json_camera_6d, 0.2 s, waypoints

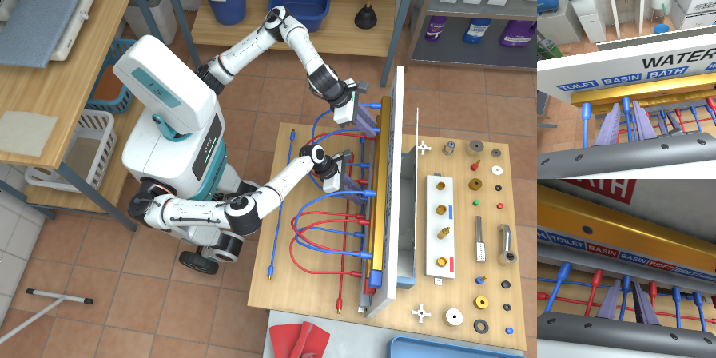R 304 60 1367, 67 51 54, -17 81 -56, 28. L 310 -154 1230, 65 42 64, -17 90 -41, 28. Base. Camera 2159, -8 -43 -90
{"right": {"position": [0.304, 0.060, 1.367], "rotation": [0.722, -0.279, -0.633, -0.174, 0.812, -0.557], "gripper": 0.028}, "left": {"position": [0.310, -0.154, 1.230], "rotation": [0.744, -0.159, -0.649, -0.167, 0.896, -0.412], "gripper": 0.028}, "base": [0.000, 0.000, 0.000]}

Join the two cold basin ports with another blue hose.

{"right": {"position": [0.287, 0.048, 1.354], "rotation": [0.722, -0.279, -0.633, -0.174, 0.812, -0.557], "gripper": 0.028}, "left": {"position": [0.296, -0.162, 1.217], "rotation": [0.744, -0.160, -0.649, -0.167, 0.896, -0.412], "gripper": 0.028}, "base": [0.000, 0.000, 0.000]}
